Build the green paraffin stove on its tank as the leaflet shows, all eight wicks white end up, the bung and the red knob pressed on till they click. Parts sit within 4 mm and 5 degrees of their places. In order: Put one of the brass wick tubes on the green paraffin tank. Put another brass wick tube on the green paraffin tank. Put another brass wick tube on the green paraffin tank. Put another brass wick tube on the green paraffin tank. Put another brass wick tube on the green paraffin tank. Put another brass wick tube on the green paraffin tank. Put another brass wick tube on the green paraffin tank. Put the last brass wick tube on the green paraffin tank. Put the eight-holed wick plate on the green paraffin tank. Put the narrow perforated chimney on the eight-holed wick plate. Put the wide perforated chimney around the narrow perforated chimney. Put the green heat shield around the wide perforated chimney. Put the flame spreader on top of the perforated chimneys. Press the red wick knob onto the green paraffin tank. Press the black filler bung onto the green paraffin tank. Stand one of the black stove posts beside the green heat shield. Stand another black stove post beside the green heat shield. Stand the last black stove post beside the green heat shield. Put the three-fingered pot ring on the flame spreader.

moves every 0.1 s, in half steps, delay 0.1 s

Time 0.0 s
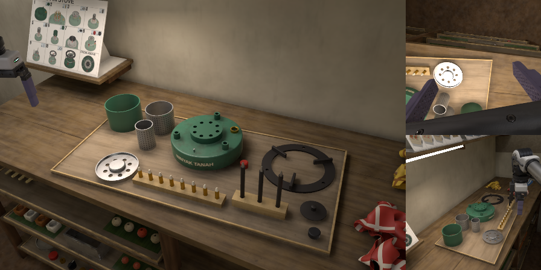C536 R378608437500600500401500514110e299582405

hold
B501498499
B504493498
B508485495
B512477493
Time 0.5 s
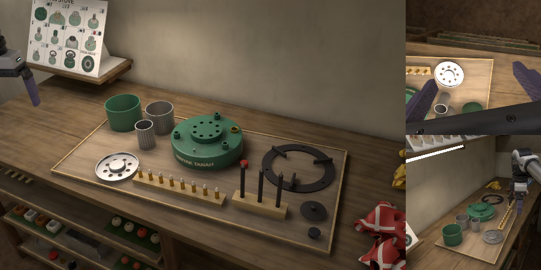C536 R381608438501600500401500514110e302582406

B515471490
B518466489
B519462488
B521459487
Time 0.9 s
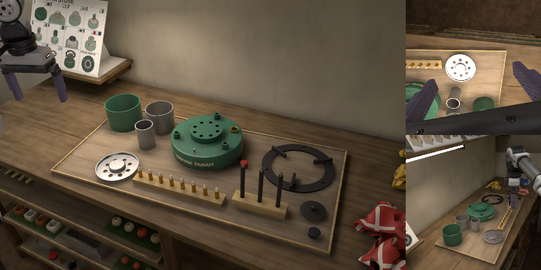C536 R400608443500600500402500518110e320582413

B521458486
B521460487
B519462488
B517466489
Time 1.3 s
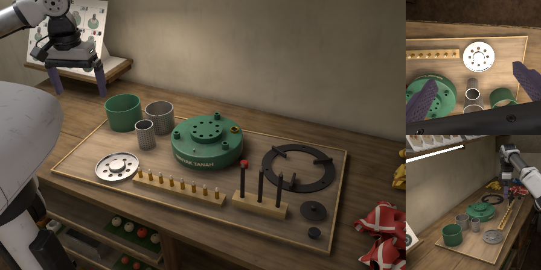C536 R423608447500600500402500521110e342582420

B515471490
B512477492
B509484495
B504492497
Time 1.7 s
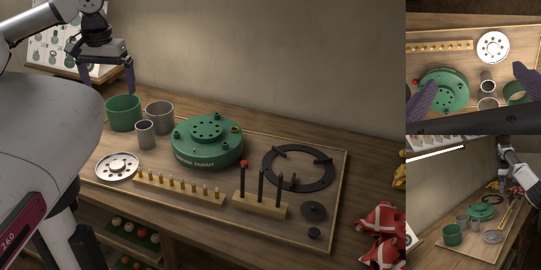C536 R438608449500600500403500524110e356582424

hold
hold
hold
hold
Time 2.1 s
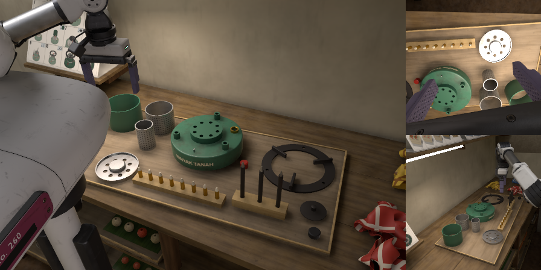C536 R438608449500600500403500524110e357582424

hold
hold
R510510497500494500460
R523520491500484500460
R539534487500474500460e517502522
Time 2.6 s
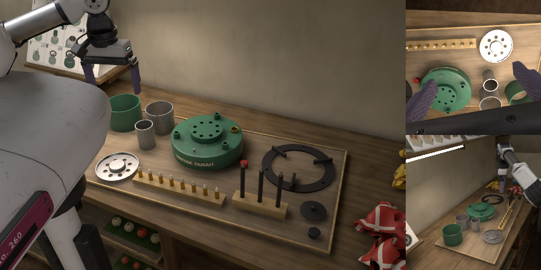C536 R440610448500600500402500519110e358581425

R550544483500468500500e526520545
R558554480500466500460e535528556
R561556478500464500460e541524555
R563556477500462500460e544516548
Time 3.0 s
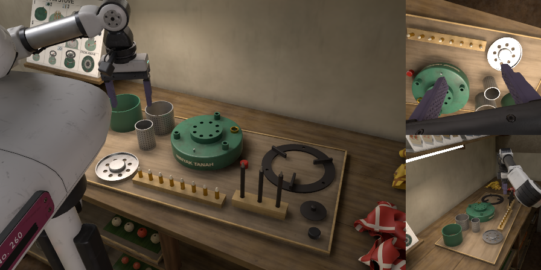C536 R452620444500600500400500494064e365585435

R563556477500462500460e549518548
R563556477500462500469e554528554
R563556477499462498500e556524549
R565556476501462497500e559524547
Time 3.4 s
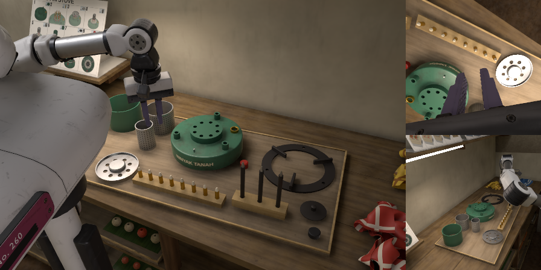C536 R465632440500600500406500467019e376589445

R562556476502462499500e565534548
R562556476500462500500e568536546
R563558477500462500500e567518533
R563556477500462500500e569524532
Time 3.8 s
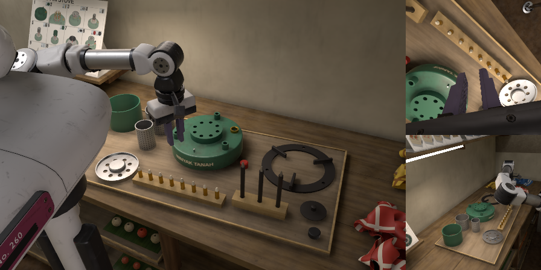C536 R476643435499600500416499446019e386594452

R563556477502462499500e570526529
R563558477501462497500
R561556478501462497500
R559556478500464500500
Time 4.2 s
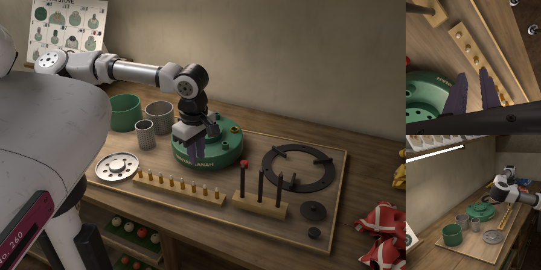C536 R490655431500600500434500425019e402598458

R553556481500466500500
R540552486500472500500
R527546491501480497500
R515538494501490497500
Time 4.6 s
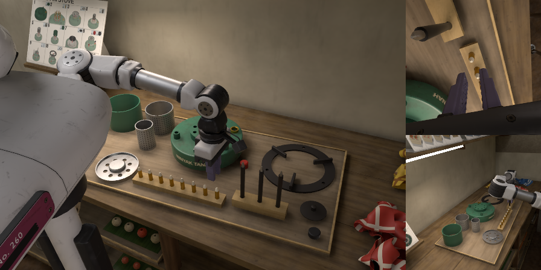C536 R500667427500600500454500411019e416599459

R505530497
R500518500500500500500
R498508501
R500502500
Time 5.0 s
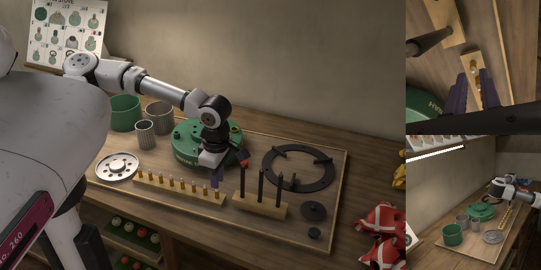C536 R501671427500600500455500411019e417601460

hold
hold
R498512501
R497524502
R498534501
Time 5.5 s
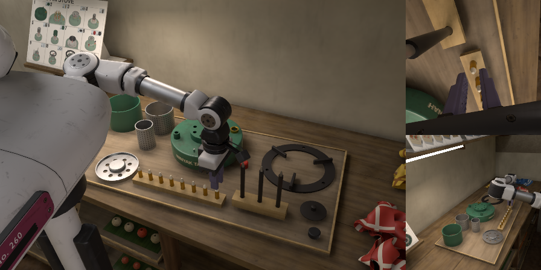C536 R501674427500600500455500411019e417602460

R500536500
R500538500
R500536500
R500526500
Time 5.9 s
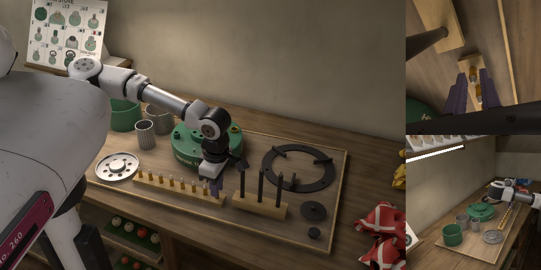C536 R501681427500600500455500411019e418605461

R500512500
R500504500
hold
hold
hold
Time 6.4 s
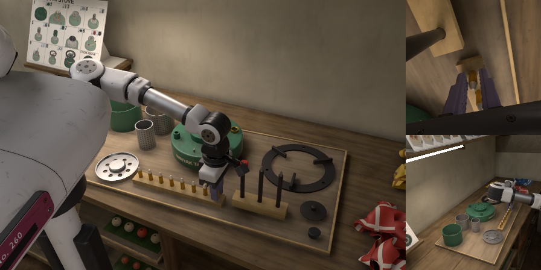C536 R501683427500600500455500411019e419607462

R500500500500500500481
hold
hold
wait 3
R500496500
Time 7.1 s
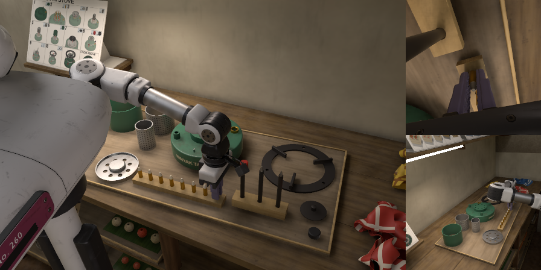C536 R501683427500600500455500411010e419607462

R500488500
R500474500
R500460500
R496452514
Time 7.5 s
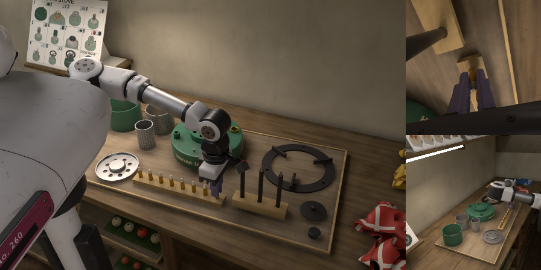C536 R501678427500600500455500411010e418604461

R490452538
R483456567
R479462588
R476466599
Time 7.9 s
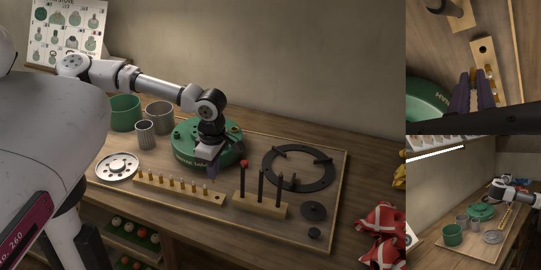C536 R498669439500600500455500411010e410601460

R474470603
R473472606
R473472606
R475470605
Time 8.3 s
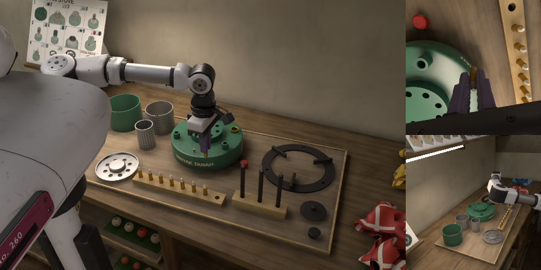C536 R493663458500600500455500411010e403602459

R474470603
R474472603
R476476602
R478486589
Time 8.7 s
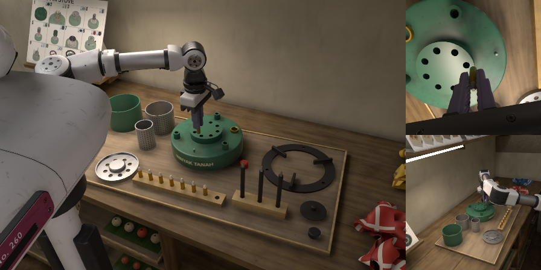C536 R487657482500600500455500411010e399602459

R483500570
R489516545
R496530521
R499530505
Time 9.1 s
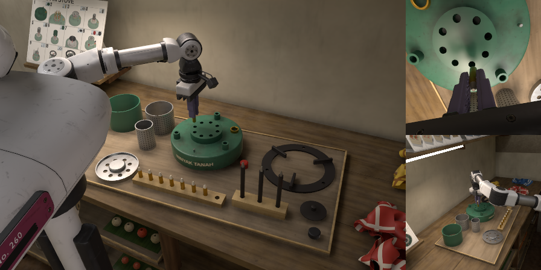C536 R485659493500600500455500411010e400605460

R500518500
hold
hold
hold
R501504497
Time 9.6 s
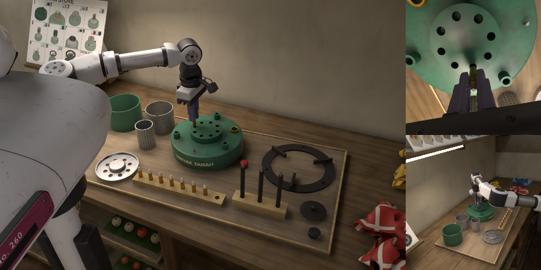C536 R485661493500600500455501411010e400606460

R502506496
R502510499
R502514499
R500522500
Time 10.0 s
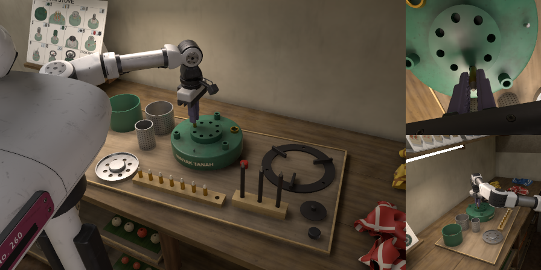C536 R485663493500600500455501411010e400607460

R500528500
R500524500
R502514499
hold
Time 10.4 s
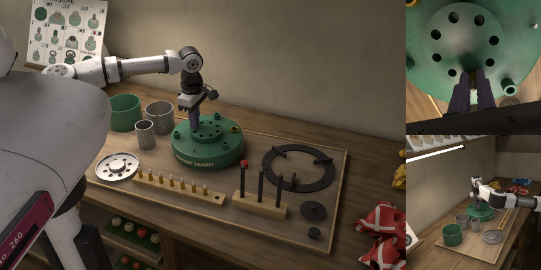C536 R485668493500600500455501411010e400609461

R499502498
hold
R499502498498500501500
hold
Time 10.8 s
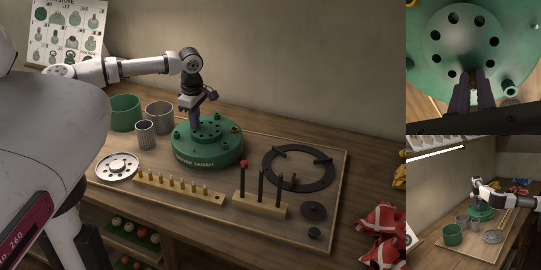C536 R485668493501600501455501411010e400609461

hold
R499502498500500500510
R499502498500500500509
hold
hold
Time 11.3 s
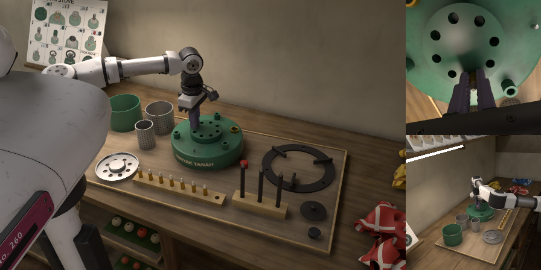C536 R485668493500600501455501411015e400609461

R498498501
R499488503
R501474502
R500458500
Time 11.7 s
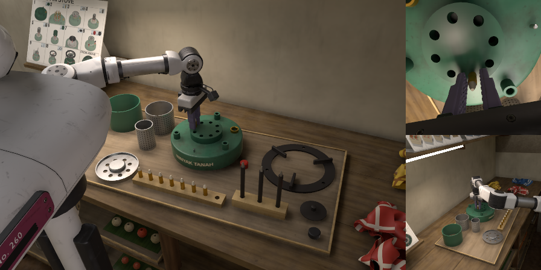C536 R485667493500600500455500411019e400609461

R501448497
R502454480
R507472457
R510490429
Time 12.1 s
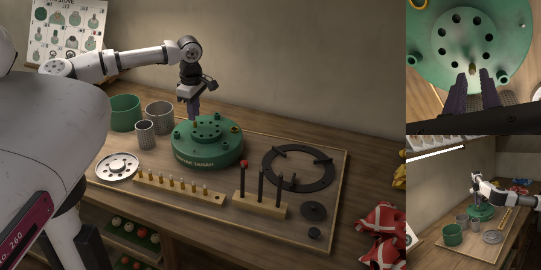C536 R485657490500600500455501411019e399603459

R511502411
R512508401
R514512400
R514514400
